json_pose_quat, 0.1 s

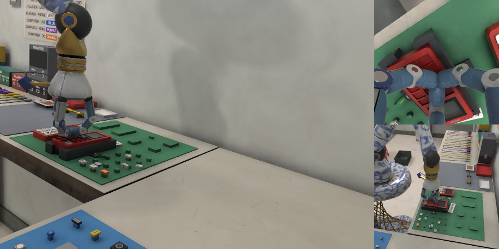R 390 -132 889, -1 -1 -100, 91 41 -1, 0, tips 0 -7 134, 7 4 134, -7 5 134. Base. Camera -83 -678 1122, 86 45 -24, 49 -86 13
{"arm": {"position": [0.390, -0.132, 0.889], "rotation": [0.002, -0.542, -0.840, 0.006], "gripper": 0.000, "thumb": [0.000, -0.007, 0.134], "index": [0.007, 0.004, 0.134], "middle": [-0.007, 0.005, 0.134]}, "base": [0.000, 0.000, 0.000]}

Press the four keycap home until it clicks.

{"arm": {"position": [0.390, -0.132, 0.886], "thumb": [0.000, -0.003, 0.131], "index": [0.002, 0.001, 0.130], "middle": [-0.003, 0.003, 0.131]}}
